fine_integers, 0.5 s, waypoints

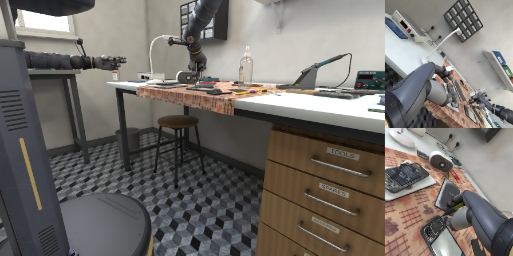R 582 -168 817, 15 4 -99, 94 30 16, 10, tips 16 34 124, 24 62 126, 6 56 124, -10 43 56, -22 42 51. L 470 229 905, 29 -96 0, -96 -29 0, 35, tips 15 -22 124, 24 -72 125, 6 -72 125, -10 -40 66, -22 -39 59. Base. Camera -283 -670 856, 82 49 -29, 52 -86 0
58208,-16844,81714,17959,24514,1884,1016,1589,3358,12375,2383,6193,12602,571,5554,12382,-1048,4289,5628,-2196,4158,5137,46979,22920,90526,14226,-10576,14267,3488,1545,-2207,12413,2363,-7196,12524,604,-7195,12531,-975,-3993,6571,-2161,-3854,5926,0,0,0

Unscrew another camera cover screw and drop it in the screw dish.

58147,-16491,80916,26220,14791,1087,2316,1539,2798,12420,2390,6622,12503,576,6650,12548,-940,3927,6370,-2120,3922,5804,47130,22924,90406,14236,-10562,14253,3458,1557,-2207,12440,2359,-7149,12521,601,-7200,12528,-978,-3987,6569,-2138,-3901,5872,1,-2,5
